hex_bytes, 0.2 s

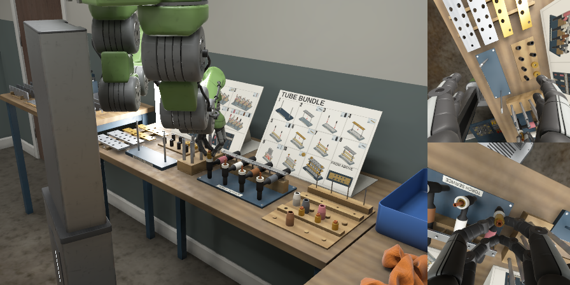R -9 571 1421, 0 100 0, -93 0 36, 11, tips 18 -12 147, 18 15 146, -18 6 143, -18 -5 144. L -257 460 1661, 0 100 0, 92 0 40, 126, tips 18 74 147, 18 -74 147, -18 -74 147, -18 74 147. Base. Camera 1529, 0 35 93, 100 0 0

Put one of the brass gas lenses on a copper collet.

8167A18017E2803D7CFFA800800800800800800800800800800800800800800800800800800000800800800800800800800800800800800800800800800
